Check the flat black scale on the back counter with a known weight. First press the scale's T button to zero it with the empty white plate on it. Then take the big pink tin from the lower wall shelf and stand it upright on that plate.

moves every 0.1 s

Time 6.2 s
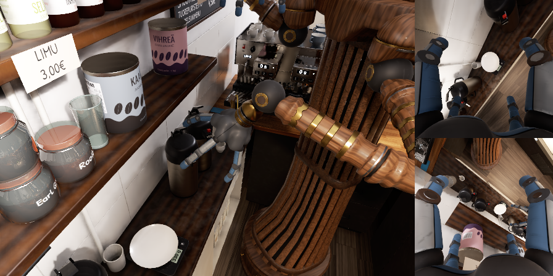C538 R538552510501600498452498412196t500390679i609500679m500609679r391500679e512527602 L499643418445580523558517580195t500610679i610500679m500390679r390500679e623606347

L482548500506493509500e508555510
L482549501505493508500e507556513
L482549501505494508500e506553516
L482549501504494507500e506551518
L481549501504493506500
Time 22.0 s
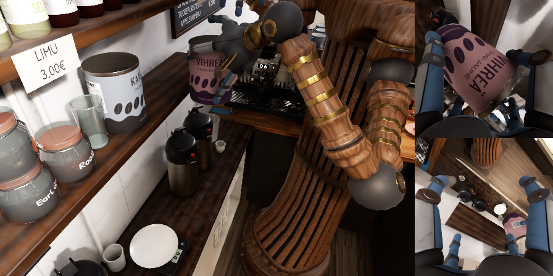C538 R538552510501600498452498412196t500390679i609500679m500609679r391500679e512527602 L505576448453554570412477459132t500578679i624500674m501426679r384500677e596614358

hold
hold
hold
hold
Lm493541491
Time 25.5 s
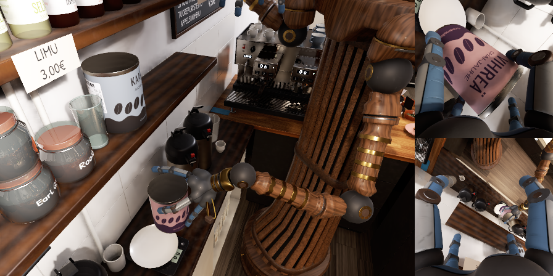C538 R537552510501600498452498412196t500390679i609500679m500609679r391500679e512527602 L469690412416552514471478407132t500578679i624500674m500426679r384500677e627687400

L469531496500491501500
L472532497500491501500e478500510
L476534497500492501500e480499509
L479534497500494501500e481500509
L484532498500496501500e484500508
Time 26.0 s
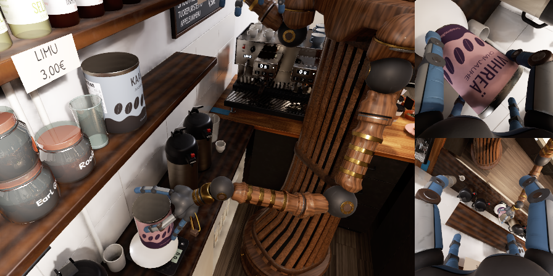C538 R537552511501600498452498412196t500390679i609500679m500609679r391500679e512527602 L452711410415553503484479404132t500578679i624500674m500426679r384500677e617687406

L489527499500497502500e488499507
L494519499e491499504
L498512500500499501500e493499502
L500503500e494498500
L502497500e496497498
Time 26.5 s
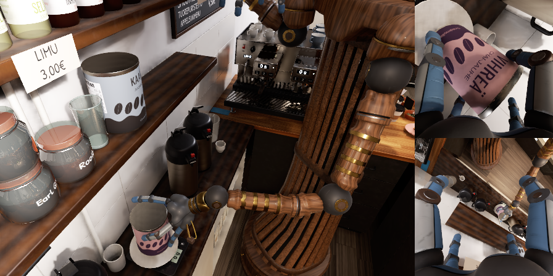C538 R537552511501600498452498412196t500390679i609500679m500609679r391500679e512527602 L448724410414552500487479403132t500578679i624500674m500426679r384500677e614688409

hold
hold
hold
hold
L501496500
L501495500
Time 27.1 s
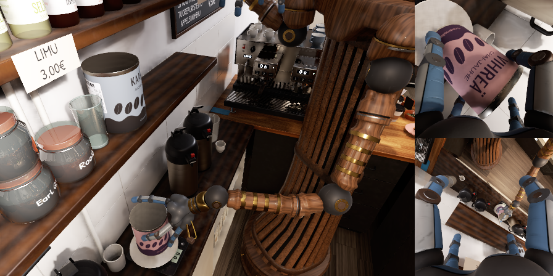C538 R537552511501600498452498412196t500390679i609500679m500609679r391500679e512527602 L448723409414552500487479403132t500578679i624500674m500426679r384500677e614687409

hold
L502496500
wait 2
L502504500
L502512500
L502515500
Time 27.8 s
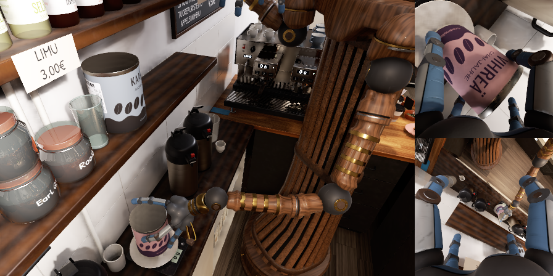C538 R537552511501600498452498412196t500390679i609500679m500609679r391500679e512527602 L448726409414552500487479403132t500578679i624500674m500426679r384500677e613688409

L502512499
L502509500
L503506500
L503504500
L503503500
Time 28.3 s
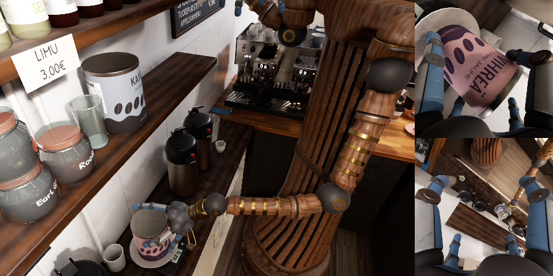C538 R537552511501600498452498412196t500390679i609500679m500609679r391500679e512527602 L448733409414552500487479403132t500578679i624500674m500426679r384500677e613688411

hold
hold
Lm497541491
hold
L501502500t501479498i505500497m497534494
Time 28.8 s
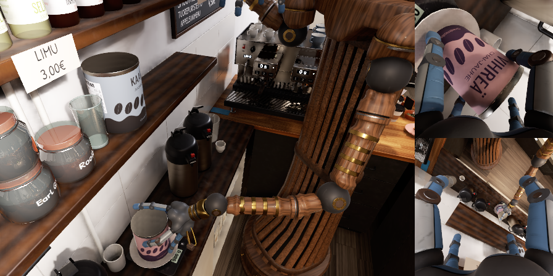C538 R537552511501600498452498412196t500390679i609500679m500609679r391500679e512527602 L448733409414551500487478403132t500578679i624500674m499426679r384500677e613688411

Lt501484500i502500498m498528497r501500500
Lt500496503i497500501m499506504r503500501
Lt500520502i490500504m501485503r505500501
Lt500530499i488500504m502465499r505500501
Lt500525498i488500504r503500501
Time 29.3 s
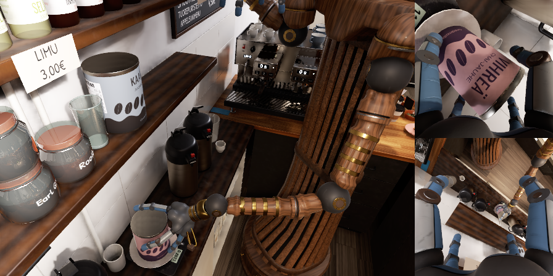C538 R537552511501600498452498412196t500390679i609500679m500609679r391500679e512527602 L448734409414551500487478403150t500588682i621500675m498419682r388500678e613688411

L501499501500500500500t500512498m501478496
Lt500505499i489500504
Lt500505499i489500504
L502497501t500502499i488499505
L510492501i487499505e507501497
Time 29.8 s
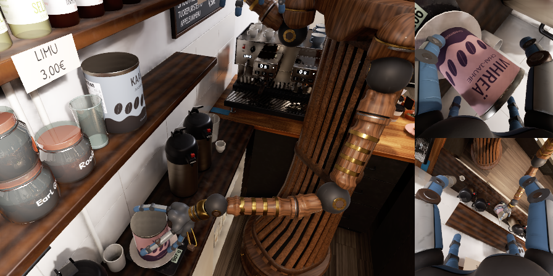C538 R537552511501600498452498412196t500390679i609500679m500609679r391500679e512527602 L448734408415552500487478403195t500611679i615501676m500390679r390500679e613688411

L519485502t500499500i487499505
L526479502500500500500i490499503
L530474501i501500500
L532471502499500499500i506500498e524509508
L531469501
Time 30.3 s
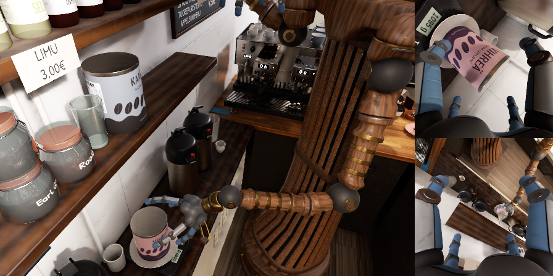C538 R537552511501600498452498412196t500390679i609500679m500609679r391500679e512527602 L460724409415552499488478403195t500610679i604500681m500390679r390500679e626694416

L530467500
L529464501500501499500i502500499
L528463501499501499500e512503505
L525464501e509502502
L520471500500500499500e505500499
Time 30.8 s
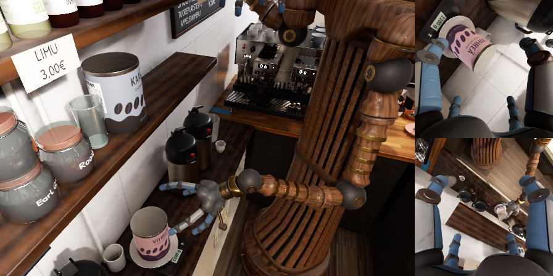C538 R537552511501600498452498412196t500390679i609500679m500609679r391500679e512527602 L477703409415553498487476404195t500610679i609500679m500390679r390500679e635697422

L514480501
L507489500
hold
hold
hold
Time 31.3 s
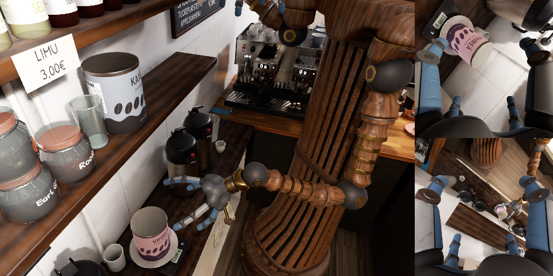C538 R537552511501600498452498412196t500390679i609500679m500609679r391500679e512527602 L480698409416554499487477404195t500610679i610500679m500390679r390500679e636697422

hold
hold
L503500501
hold
hold
hold
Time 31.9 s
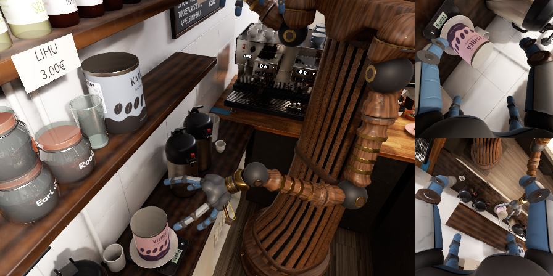C538 R537552511501600498452498412196t500390679i609500679m500609679r391500679e512527602 L480698409416554499487477404195t500610679i610500679m500390679r390500679e636698423

hold
hold
hold
hold
hold
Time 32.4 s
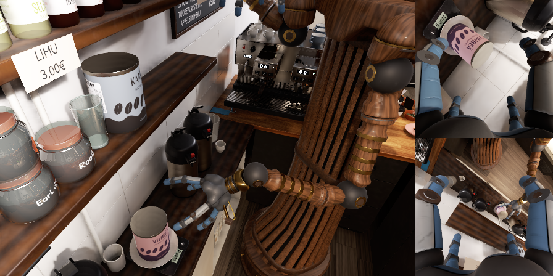C538 R537552511501600498452498412196t500390679i609500679m500609679r391500679e512527602 L480698409416554499487477404195t500610679i610500679m500390679r390500679e636698423

hold
hold
hold
hold
hold
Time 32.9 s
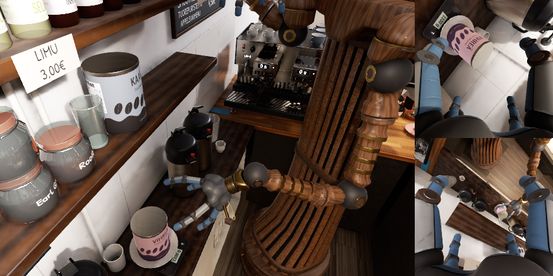C538 R537552511501600498452498412196t500390679i609500679m500609679r391500679e512527602 L480698409416554499487477404195t500610679i610500679m500390679r390500679e636698423

done
